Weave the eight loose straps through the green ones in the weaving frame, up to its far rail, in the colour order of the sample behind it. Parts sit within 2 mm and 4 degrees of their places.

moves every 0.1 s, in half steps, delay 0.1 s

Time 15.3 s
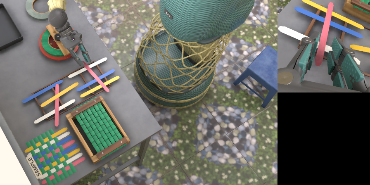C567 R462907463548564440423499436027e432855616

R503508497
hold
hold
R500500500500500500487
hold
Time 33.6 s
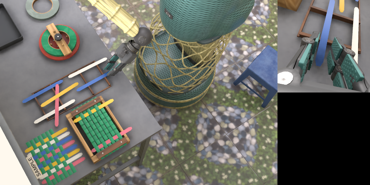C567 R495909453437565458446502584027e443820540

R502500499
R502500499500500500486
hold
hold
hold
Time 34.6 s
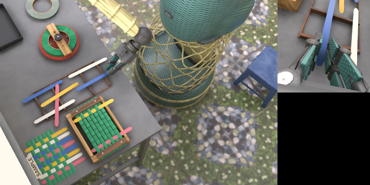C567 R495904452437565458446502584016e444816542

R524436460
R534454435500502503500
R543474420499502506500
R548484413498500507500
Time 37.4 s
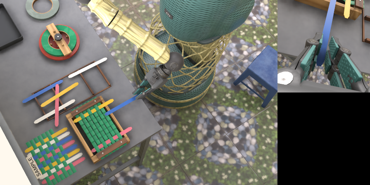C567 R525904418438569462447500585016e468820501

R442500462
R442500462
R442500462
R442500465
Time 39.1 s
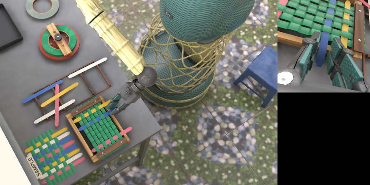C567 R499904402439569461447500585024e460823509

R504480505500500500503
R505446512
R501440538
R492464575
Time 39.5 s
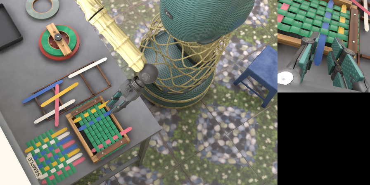C567 R500896406438569461447501585027e459817513

R481492599498502501500
R476504606
R479508606500502503500
R479508606
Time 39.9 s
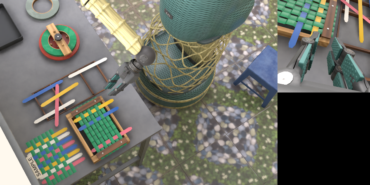C567 R496895427437567461447501585027e451814528

R479508606
R478508607498502501500
R478508607e466504584
R479508606
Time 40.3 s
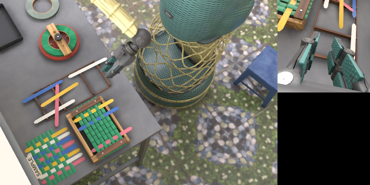C567 R491897450437566460448502585027e444813546

R481508602501502502500
R482506593
R487506566500502500500
R494504531500502500500
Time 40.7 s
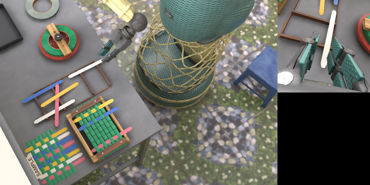C567 R487898469436565460448502585027e439813562

hold
R502500499
hold
R494514499
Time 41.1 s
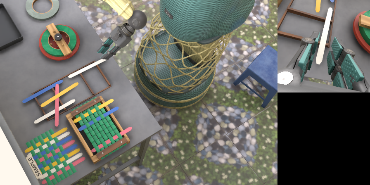C567 R487898470436566460449501586027e439813563

R489538496500502500500
R488552495
R491548495
R495532497
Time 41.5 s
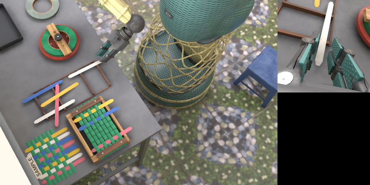C567 R485907469435566461450501586027e437819560

R499514498
hold
hold
R503500500500500500486
hold
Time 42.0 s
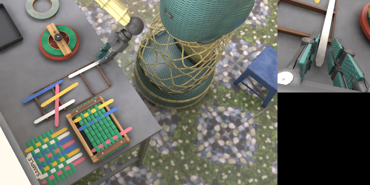C567 R485909469435565461450501586027e437820559

hold
R500498500
hold
hold
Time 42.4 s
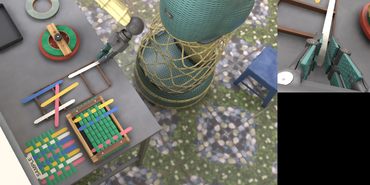C567 R485909469435565461450501586016e437820559

hold
R500474500
R502448496
R514434476
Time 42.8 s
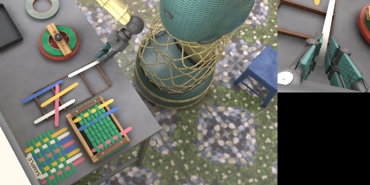C567 R485902468435565461450502586016e438817561

R527438454
R539456431500498503500
R546476417498498504500
R549488412498498504500
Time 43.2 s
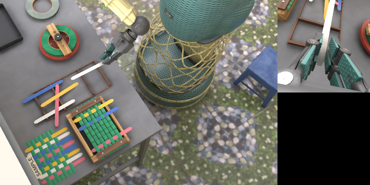C567 R492894455435565460449501586016e444810548

R551490411498498504500
R551488411498498504500
R549486412498498504500
R549486412498498504500e547502416
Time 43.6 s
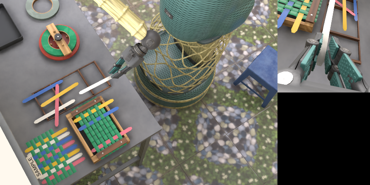C567 R503892436433563459448500586016e454809527

R550488414497498505500e547506419
R545490420
R539490431497498503500
R522492461
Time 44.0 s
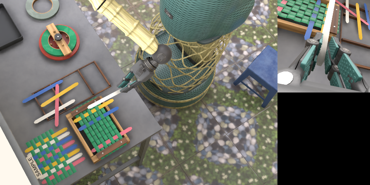C567 R513889417432560458448500585016e464810511

hold
R500500503
hold
R502500499
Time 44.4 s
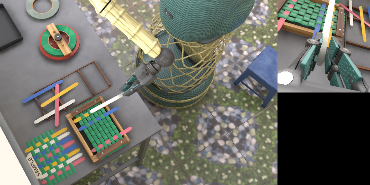C567 R514889417432560458447500585016e465810510

hold
R515508511503500497500
R543524529506500492500
R566536541507500486500
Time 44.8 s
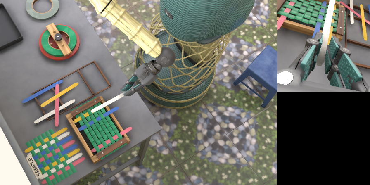C567 R518891420434563459447500585016e465811509

R575542547508502485500
R562544540508502488500
R539548525506502492500
R515540511
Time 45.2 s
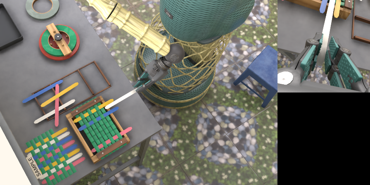C567 R531901428439570463448500585016e467817503

R503524503
R496508498
R492502494
R481500487
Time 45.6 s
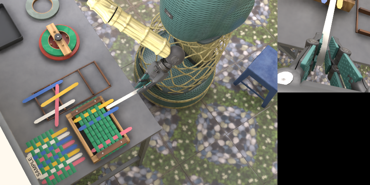C567 R530904428439570463448500586016e467819502

R471500480
R458500475
R447500468
R444500464
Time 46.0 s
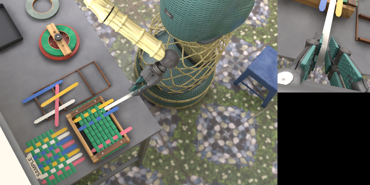C567 R521904422439571463448500586016e464820506

R442500462
R442500462
R442500465
R450500469
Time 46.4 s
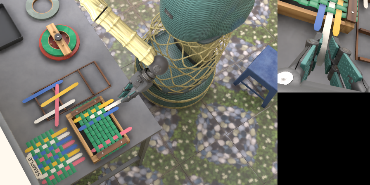C567 R507904414439571464448500586016e460821510

R465498477
R480498485
hold
hold
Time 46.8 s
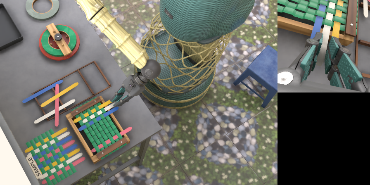C567 R503904411439570463448500585016e459821511

hold
hold
R500500500500500500510
R500500500500500500509
hold
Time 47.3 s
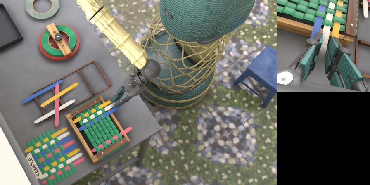C567 R503904411439570463448500585026e459821511

hold
R505500503
R523500515497498503500
R540500526497498505500
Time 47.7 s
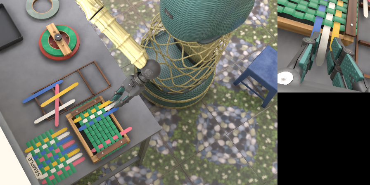C567 R505904412439570462448500585025e459821511

R539500525
R524500514
hold
R501498502500500500500
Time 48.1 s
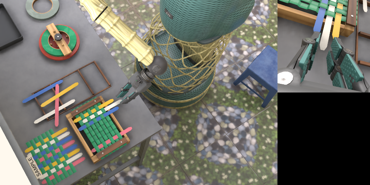C567 R511904416438568462447500585025e461820509

R500498500500500500475
hold
hold
hold
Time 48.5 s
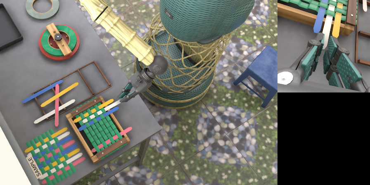C567 R511904416438568461447500585000e461820509

R496500498
R477500485
R460500474
R461500475
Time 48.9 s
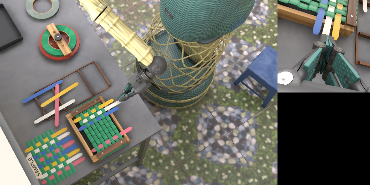C567 R508904414438568462447500585000e460820510

R472502482
R483502488
R488502492
hold
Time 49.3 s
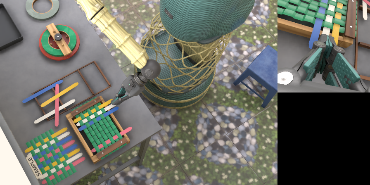C567 R502904410438568462447500585000e459821512

hold
hold
R497466505498500501521
R490438513500498503500
